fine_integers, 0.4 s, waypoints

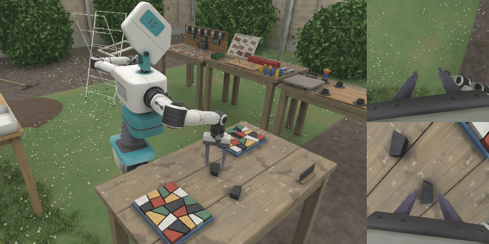R 241 -458 53, 0 0 -100, -73 68 0, 68. L 221 625 70, 1 0 -100, 49 -87 0, 68. Base. Camera -456 -1337 873, 44 77 -47, 87 -49 1
24150,-45782,5280,12567,-28774,44,6838,22135,62468,6964,-30388,-7925,-91,6763,0,0,0

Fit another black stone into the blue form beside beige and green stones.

24411,-45807,3536,12443,-28830,42,6238,22138,62457,6970,-30396,-7931,-84,6763,-11,-3,0
